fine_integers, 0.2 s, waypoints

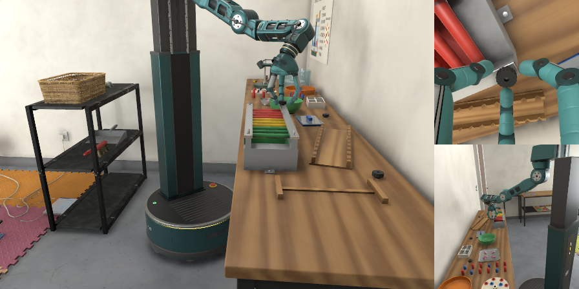R 623 44 116, 0 0 -100, 11 99 0, 37, tips 0 -27 153, 23 13 152, -23 13 152. Base. Camera 1455 -784 355, -79 52 -33, 55 83 -1
62266,4418,11564,-1746,-31326,-63,3733,0,-2709,15254,2327,1343,15200,-2334,1347,15197,0,0,0

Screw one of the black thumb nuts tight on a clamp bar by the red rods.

62279,4411,11569,6261,-30734,-93,3765,0,-2644,15174,2328,1355,15158,-2343,1364,15195,8,0,-1
